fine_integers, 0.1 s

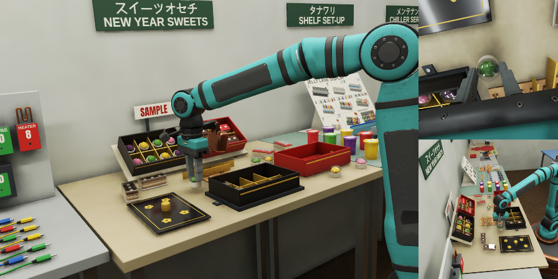R 477 445 893, 0 0 -100, 93 37 0, 37. Camera -618 602 1246, 96 -18 -22, -20 -98 -7
47651,44532,89279,17646,25976,-43,3685

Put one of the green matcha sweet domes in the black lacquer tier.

45151,41273,94832,17646,25980,-43,3317
